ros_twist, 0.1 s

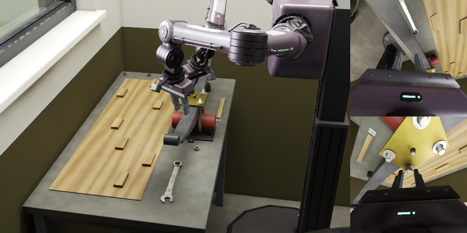R 442 -43 179, 33 -28 -90, 64 77 0, 29. L 408 289 254, -14 -20 -97, 83 -56 0, 32. Base. Camera 153 1669 988, 17 -86 -48, -98 -19 -1

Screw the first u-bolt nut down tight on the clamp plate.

right_twist: {linear: {x: 0.005, y: 0.005, z: -0.018}, angular: {x: 0.43, y: 0.53, z: 0.00}}
right_gripper: {position: 0.029}
left_twist: {linear: {x: 0.000, y: 0.000, z: 0.000}, angular: {x: 0.00, y: 0.00, z: 0.00}}
left_gripper: {position: 0.032}
cmd_vel: {linear: {x: 0.000, y: 0.000}, angular: {z: 0.00}}
